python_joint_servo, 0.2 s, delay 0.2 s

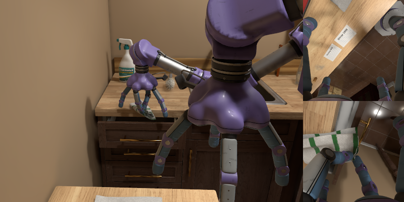R joints 45 3 69 65 -151 -10, 705 -286 944, 0 0 -100, 32 95 0, 0, tips 0 -14 177, 115 0 177, 3 6 180, -116 0 177. L joints -5 133 120 -75 77 -87, 444 406 1149, 0 0 -100, 0 -100 0, 195, tips 0 110 179, 110 0 179, 0 -110 179, -110 0 179. Camera 510 821 1456, 13 -91 -39, -99 -14 0
right.servo_j([0.790, 0.051, 1.202, 1.131, -2.633, -0.173])
right.gripper.move(0.000)
right.move_thumb(0.000, -0.014, 0.177)
right.move_index(0.115, 0.000, 0.177)
right.move_middle(0.003, 0.006, 0.180)
right.move_ring(-0.116, 0.000, 0.177)
left.servo_j([-0.096, 2.321, 2.099, -1.313, 1.338, -1.527])
left.gripper.move(0.195)
left.move_thumb(0.000, 0.110, 0.179)
left.move_index(0.110, 0.000, 0.179)
left.move_middle(0.000, -0.110, 0.179)
left.move_ring(-0.110, 0.000, 0.179)

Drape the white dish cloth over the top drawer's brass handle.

right.servo_j([0.852, -0.052, 0.996, 1.030, -2.609, -0.135])
right.move_thumb(0.000, 0.011, 0.160)
right.move_index(0.116, 0.000, 0.177)
right.move_middle(0.000, -0.036, 0.146)
right.move_ring(-0.115, 0.000, 0.177)
left.servo_j([-0.095, 2.318, 2.099, -1.314, 1.338, -1.528])
